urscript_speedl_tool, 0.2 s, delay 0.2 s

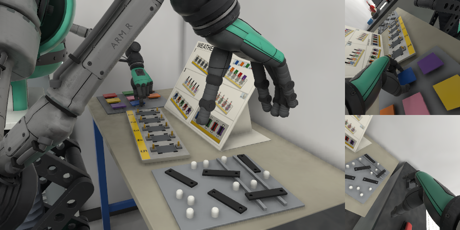R 96 148 410, 0 100 0, 91 0 41, 96, tips 15 -12 123, 21 106 124, 4 106 125, -13 107 122, -28 104 102. L -137 390 1185, 0 100 0, -42 0 91, 25, tips 15 -18 124, 15 -72 125, 6 -44 70, -10 -40 61, -21 -39 55. Base. Camera 413, 0 35 94, 100 0 0

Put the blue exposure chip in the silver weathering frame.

speedl(in_tool([0.000, 0.000, 0.000, 0.00, 0.00, 0.00]), a=5) # right
rq_move(0) # right
set_thumb([0.000, 0.000, 0.000]) # right
set_index([0.000, 0.000, 0.000]) # right
set_middle([0.000, 0.000, 0.000]) # right
set_ring([0.000, 0.000, 0.000]) # right
set_little([0.000, 0.000, 0.000]) # right
speedl(in_tool([0.000, -0.014, -0.102, 0.02, -0.04, 0.07]), a=5) # left
rq_move(229) # left
set_thumb([0.000, 0.000, 0.000]) # left
set_index([0.000, 0.000, 0.000]) # left
set_middle([0.000, 0.000, -0.005]) # left
set_ring([0.000, -0.002, -0.008]) # left
set_little([-0.002, 0.000, -0.007]) # left
set_base([0.000, 0.000, 0.00])
